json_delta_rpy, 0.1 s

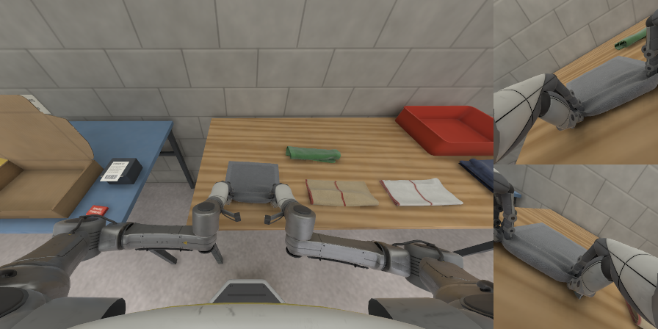R 483 -109 23, 29 14 -95, 96 -1 29, 6, tips 16 36 135, 25 56 136, 7 60 136, -11 54 132. L 493 72 23, 29 -15 -95, -96 0 -30, 1, tips 17 -42 134, 26 -57 136, 7 -62 134, -11 -54 131. Base. Head 0 49. Camera 130 0 644, 66 0 -75, 0 -100 0

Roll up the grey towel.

{"right": {"position": {"x": 1.1, "y": -0.1, "z": 1.9}, "rotation": {"roll": 0.0, "pitch": 1.7, "yaw": 0.0}, "grip": 0.00}, "left": {"position": {"x": 1.2, "y": 0.2, "z": 2.1}, "rotation": {"roll": -0.1, "pitch": 1.6, "yaw": -0.1}, "grip": 0.00}}
